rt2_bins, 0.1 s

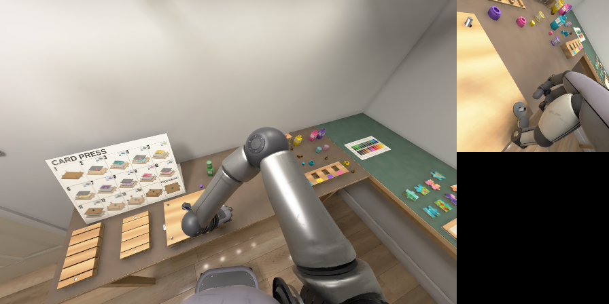R 329 2 861, 0 1 -100, 50 -86 -1, 20, tips 14 16 91, 14 62 92, 6 37 62, -8 34 55. Base. Head -5 49. Camera 129 -7 1494, 66 -6 -75, -9 -100 0

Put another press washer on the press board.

0 142 122 133 128 128 128 191 128 128 128 128 128 128 128 128 128 128 128 128 128 128 128 128 128
